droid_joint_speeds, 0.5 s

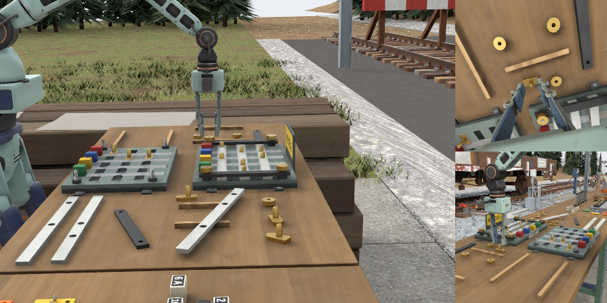R joints -8 57 -5 74 4 50 -85, 636 49 57, 0 -1 -100, 100 -4 0, 34. Torso joints 438. Base. Camera 675 -1828 439, 1 97 -24, 100 -1 -2

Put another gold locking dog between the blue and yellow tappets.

[-0.01, 0.07, -0.01, -0.01, -0.01, -0.06, 0.03, 0.75, 0.000, 0.000, 0.000, 0.000]
